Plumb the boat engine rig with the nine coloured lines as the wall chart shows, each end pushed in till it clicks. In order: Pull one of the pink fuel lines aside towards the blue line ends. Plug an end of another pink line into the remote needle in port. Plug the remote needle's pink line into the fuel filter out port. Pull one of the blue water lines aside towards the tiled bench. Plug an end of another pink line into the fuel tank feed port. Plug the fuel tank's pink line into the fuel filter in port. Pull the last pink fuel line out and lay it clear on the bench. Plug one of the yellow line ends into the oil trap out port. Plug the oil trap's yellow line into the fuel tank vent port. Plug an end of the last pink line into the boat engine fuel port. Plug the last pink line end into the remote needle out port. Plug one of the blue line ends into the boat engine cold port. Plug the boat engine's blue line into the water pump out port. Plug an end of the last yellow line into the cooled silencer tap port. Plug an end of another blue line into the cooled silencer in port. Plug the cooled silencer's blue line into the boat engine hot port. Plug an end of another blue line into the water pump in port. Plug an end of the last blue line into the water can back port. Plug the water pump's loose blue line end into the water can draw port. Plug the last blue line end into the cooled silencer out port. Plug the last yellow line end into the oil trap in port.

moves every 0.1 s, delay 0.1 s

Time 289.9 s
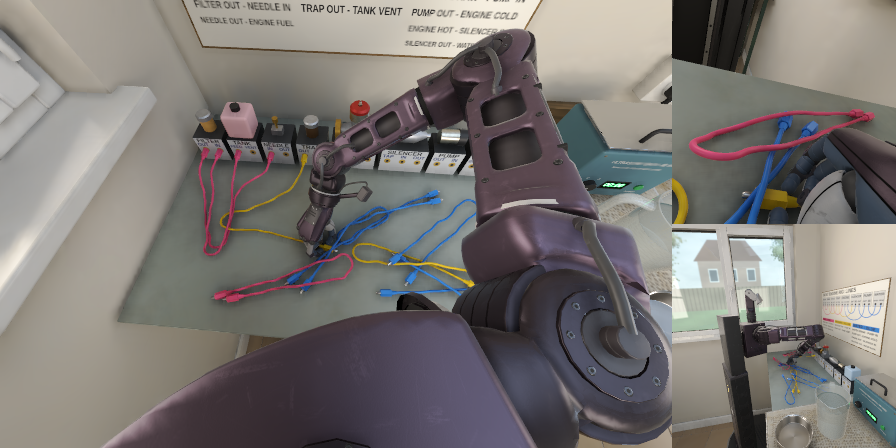C562 R493627305521596482434500425004t514528590i515552591m505536562r492534556l482533550e550547330 E481562

Rt500500499i500497499
Rt501501498i501497498m500500499r500500498l501500499
Rt501504498i501496498m500500498l501500498
Rm500500498r500500498
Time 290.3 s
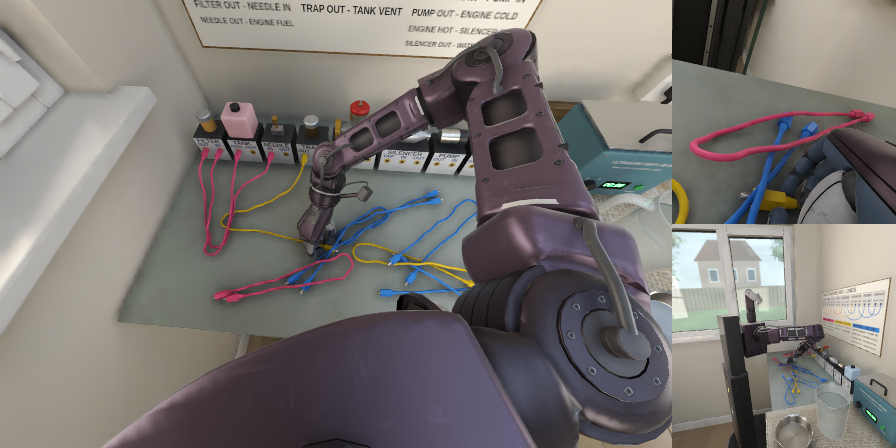C562 R494627305521596482434500425003t515527590i515550591m505536561r492534554l482533549e551547330 E481562

Rt500505498i500496499m500500498r500500498
R499499499t500506498i500495499m500500498r500500498l500501499
R498499499t501506497i501494498m500500498l500501498
R495498501t501507497i501493497m500500498r500501498
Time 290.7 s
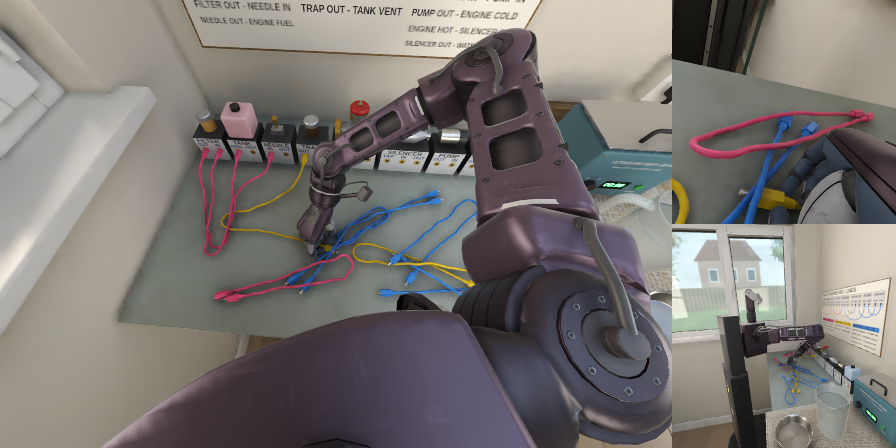C562 R493627305521596482434500425002t514528590i515549592m506536559r492534552l482533547e551547330 E481562

R491496503t501508496i501492496m500500498
R488495504t501509496r500501498l500500499
R487495504t502510495i502491495m500501498
R488493504t502511495
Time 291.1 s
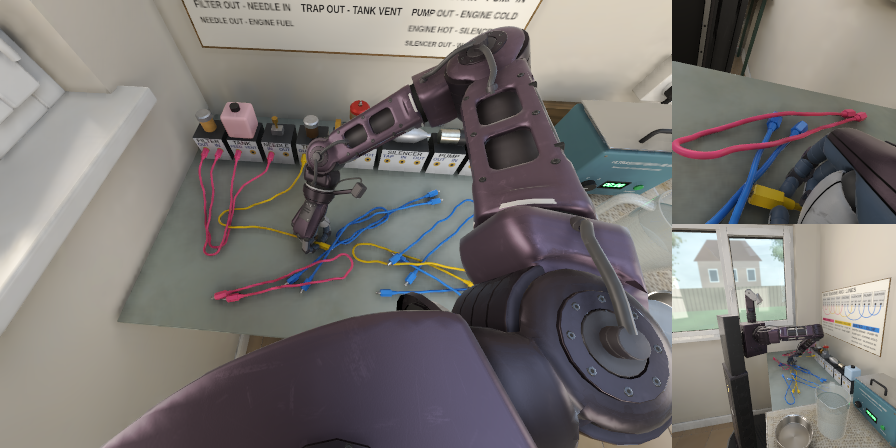C562 R489626306521596482434500425002t514528590i515549592m506537556r492535550l482534545e547546331 E481562

R489488504i502490494r500501499
R493478502t501511495i502489494l500501499
R497470500t501512494i502488493
R499477499i502490494m500500499
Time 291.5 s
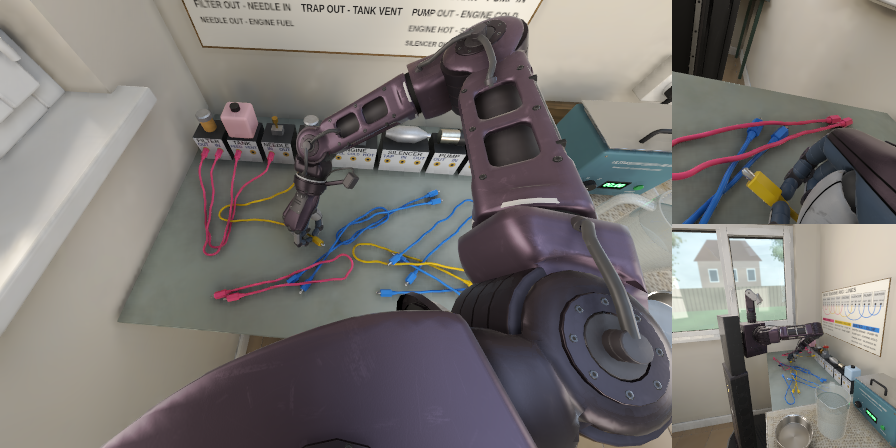C562 R487618307521596482434500425000t515531590i517546591m506537555r492536549l482535544e547542331 E481562

R499490499t501512494i500489494r500500499
Rt502512493i501488493
Rt502512494i502489494m500500499l500500499
Ri502488493r500501499
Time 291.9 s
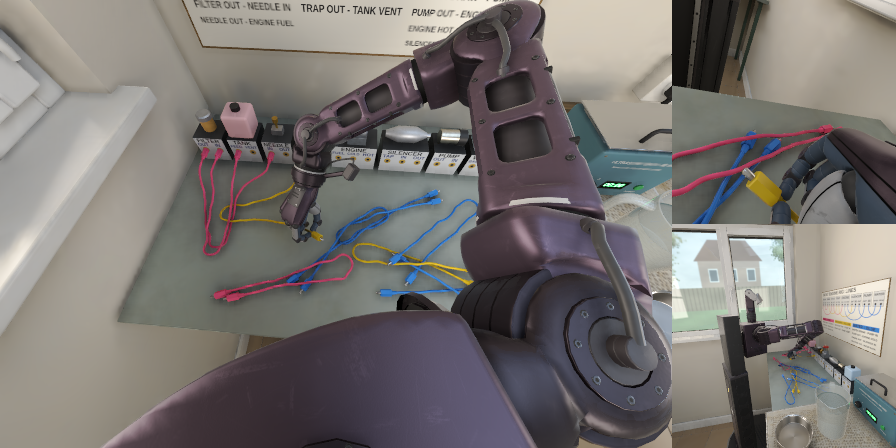C562 R486615308521596482434500425000t514531590i516546591m506537554r492536548l482535544e547540330 E481562

R501497503500494500500t502510495i502490494m500501499
R504490512500481500500
R505489521500470500500
R506496525500465500500t502512494i502489493
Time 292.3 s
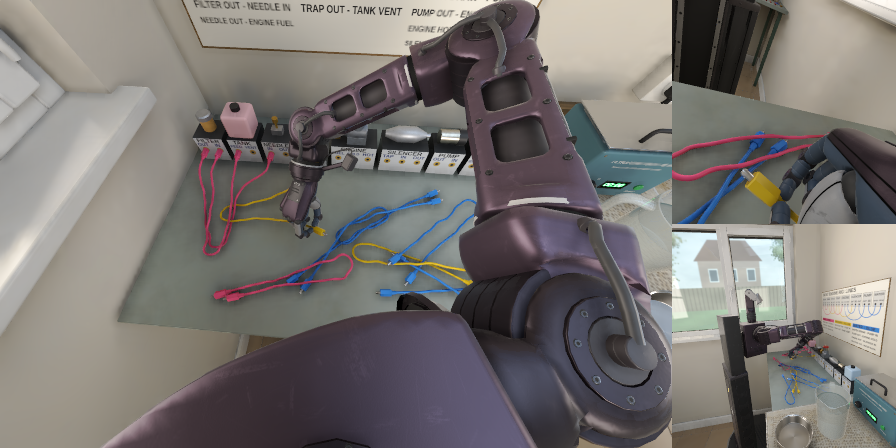C562 R488613311523596485447500415000t515531590i516546592m506538553r492536548l481535543e545540331 E481562

R506507524500464499500t502514492i502487491e465503502
R507518524500464499500t502516490i503485489e459500500
R505520519500471500500t503518488i504483487e465502499
R502513510501484500500t503519487i504482486e480503499
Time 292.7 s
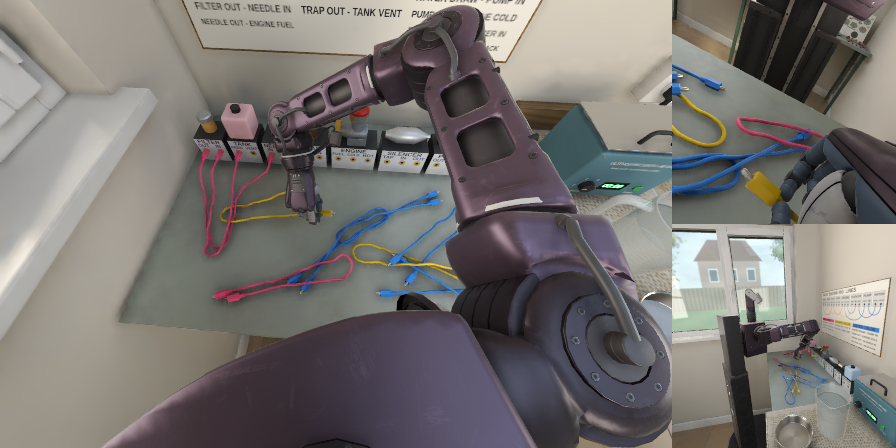C562 R491618321528596497492499400000t514532590i516546592m506538553r492536548l481535543e533542331 E481562

Rt503519488i504482487
Rt502514492i503486491m500500499r499500499l500501499
Rt501511494i502489493
R500500499
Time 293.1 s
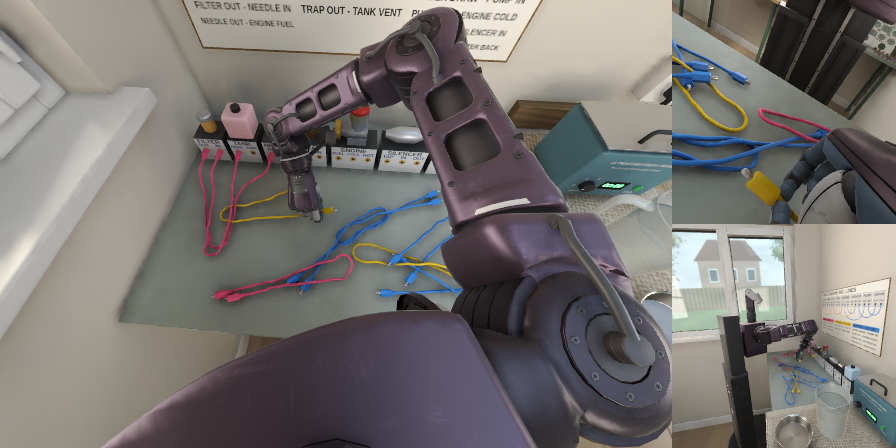C562 R491620323528596500501500400000t514532590i516546592m506538553r491536547l481535543e528542331 E481562

R500510499t502511494i502489493
R500521499
R499520499
hold
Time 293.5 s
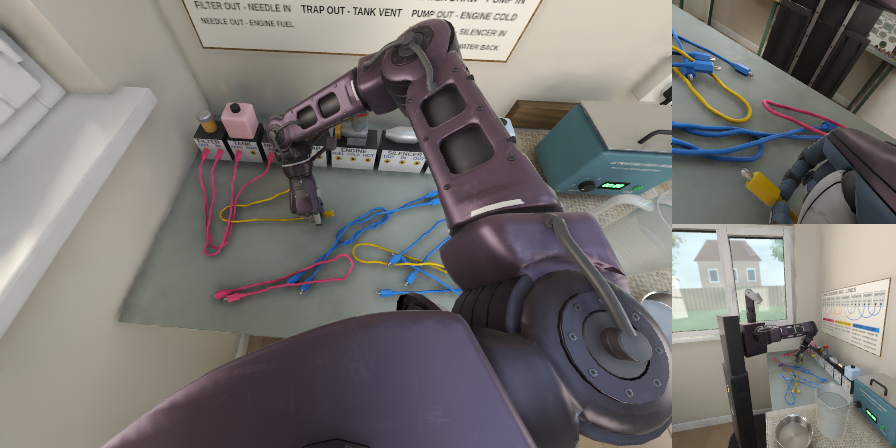C562 R491626323528596500501500400000t515532591i516546592m506538552r491536547l481536542e527546331 E481562

hold
hold
Ri501489494
R500500499t501507500i500496502m500498505r500499501
Rt501495510i498512512m499497520r501495512l502496505
